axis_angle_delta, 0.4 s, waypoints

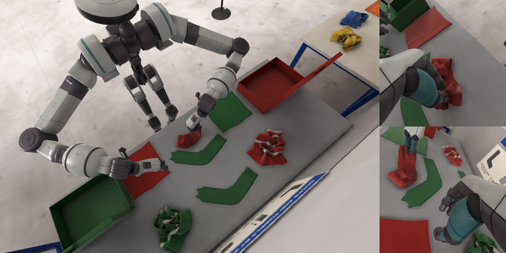R 620 -273 985, 0 0 -100, 43 90 0, 40, tips 21 28 153, 30 88 154, 6 88 154. L 520 79 913, 1 19 -98, 2 98 19, 0, tips 20 -48 154, 25 -68 155, 5 -65 155. Base. Camera 948 -192 1988, -38 20 -90, 59 80 -7

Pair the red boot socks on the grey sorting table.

right position: 0.0 0.0 0.0; gripper: 4.0; thumb: 0.0 0.0 0.0; index: 0.0 0.0 0.0; middle: 0.0 0.0 0.0
left position: -0.3 -4.2 1.6; rotation: 0.77 -0.05 -0.64 7.6; thumb: 0.6 -3.4 -1.5; index: 0.4 2.3 -1.0; middle: 0.1 1.0 -0.5
base: 0.0 0.0 0.0
